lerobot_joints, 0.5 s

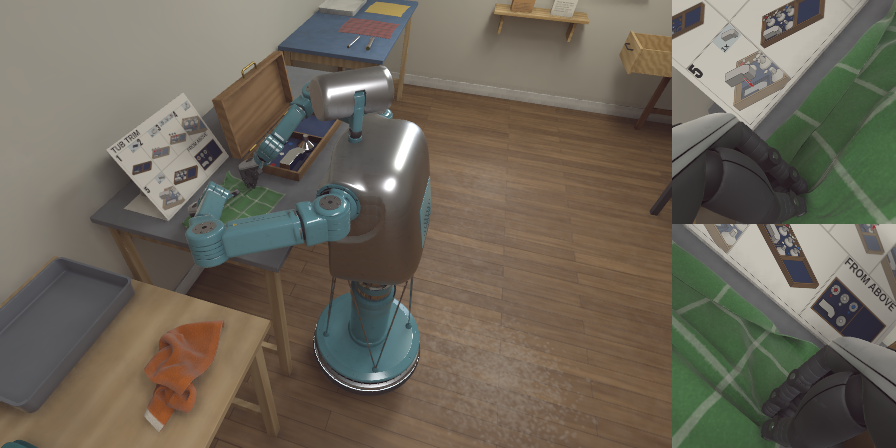R joints 100 33 -106 112 44 -78 99, 537 -125 836, 0 0 -100, 99 -17 0, 0, tips 15 37 125, 24 50 126, 6 51 125. L joints 99 37 -104 102 48 -58 71, 583 135 836, 0 0 -100, -99 17 0, 0, tips 14 -37 125, 25 -49 125, 7 -50 125. Torso joints 225. Base. Camera -146 954 1824, 22 -69 -69, -95 -31 1
{"right_j1.pos": 99.9, "right_j2.pos": 33.0, "right_j3.pos": -106.1, "right_j4.pos": 112.1, "right_j5.pos": 44.1, "right_j6.pos": -77.9, "right_j7.pos": 99.4, "right_grip.pos": 0, "right_thumb_x.pos": 14.7, "right_thumb_y.pos": 36.7, "right_thumb_z.pos": 124.9, "right_index_x.pos": 24.0, "right_index_y.pos": 50.3, "right_index_z.pos": 125.5, "right_middle_x.pos": 6.3, "right_middle_y.pos": 50.9, "right_middle_z.pos": 125.3, "left_j1.pos": 98.8, "left_j2.pos": 37.4, "left_j3.pos": -103.8, "left_j4.pos": 102.5, "left_j5.pos": 48.1, "left_j6.pos": -58.1, "left_j7.pos": 71.3, "left_grip.pos": 0, "left_thumb_x.pos": 14.4, "left_thumb_y.pos": -37.0, "left_thumb_z.pos": 125.1, "left_index_x.pos": 24.6, "left_index_y.pos": -48.7, "left_index_z.pos": 125.3, "left_middle_x.pos": 7.3, "left_middle_y.pos": -50.0, "left_middle_z.pos": 125.2, "t1.pos": 224.8, "forward.pos": 0.0, "left.pos": 0.0, "turn_left.pos": 0.0}

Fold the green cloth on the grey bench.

{"right_j1.pos": 103.4, "right_j2.pos": 34.0, "right_j3.pos": -105.5, "right_j4.pos": 115.4, "right_j5.pos": 47.4, "right_j6.pos": -80.0, "right_j7.pos": 99.6, "right_grip.pos": 0, "right_thumb_x.pos": 16.4, "right_thumb_y.pos": 53.4, "right_thumb_z.pos": 119.2, "right_index_x.pos": 21.8, "right_index_y.pos": 43.2, "right_index_z.pos": 122.6, "right_middle_x.pos": 5.5, "right_middle_y.pos": 44.7, "right_middle_z.pos": 121.8, "left_j1.pos": 102.6, "left_j2.pos": 39.0, "left_j3.pos": -103.3, "left_j4.pos": 106.7, "left_j5.pos": 51.3, "left_j6.pos": -61.3, "left_j7.pos": 71.3, "left_grip.pos": 0, "left_thumb_x.pos": 16.7, "left_thumb_y.pos": -54.0, "left_thumb_z.pos": 119.4, "left_index_x.pos": 21.8, "left_index_y.pos": -41.5, "left_index_z.pos": 122.6, "left_middle_x.pos": 6.1, "left_middle_y.pos": -43.6, "left_middle_z.pos": 122.0, "t1.pos": 226.3, "forward.pos": -0.1, "left.pos": 0.2, "turn_left.pos": 0.0}
